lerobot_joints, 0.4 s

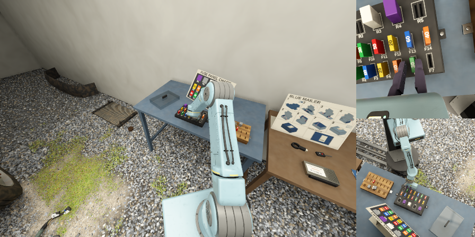R joints 13 50 10 96 -92 30 -78, 686 -130 58, 42 -38 -82, -67 -75 0, 19. Torso joints 541. Base. Head -12 43. Camera 21 168 714, 72 -15 -68, -20 -98 0
{"j1.pos": 12.9, "j2.pos": 50.5, "j3.pos": 10.3, "j4.pos": 96.2, "j5.pos": -92.0, "j6.pos": 30.2, "j7.pos": -78.0, "grip.pos": 26, "t1.pos": 540.9, "forward.pos": 0.0, "left.pos": 0.0, "turn_left.pos": 0.0, "pan.pos": -11.5, "tilt.pos": 42.9}

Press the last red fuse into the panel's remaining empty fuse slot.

{"j1.pos": 13.7, "j2.pos": 48.6, "j3.pos": 11.1, "j4.pos": 96.7, "j5.pos": -89.5, "j6.pos": 30.7, "j7.pos": -81.2, "grip.pos": 26, "t1.pos": 540.8, "forward.pos": -0.1, "left.pos": -0.1, "turn_left.pos": 0.0, "pan.pos": -11.3, "tilt.pos": 42.9}
